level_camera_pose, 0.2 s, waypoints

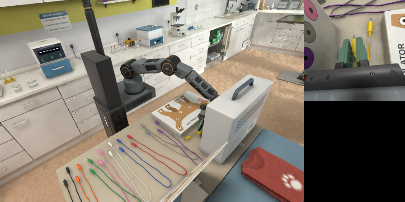R 217 646 598, -60 53 -59, -70 1 72, 11. Base. Camera 699, -5 58 81, 100 8 0
R554662400440553441430501572011 B500500500

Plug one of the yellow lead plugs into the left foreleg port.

R553652403444561445430501572000
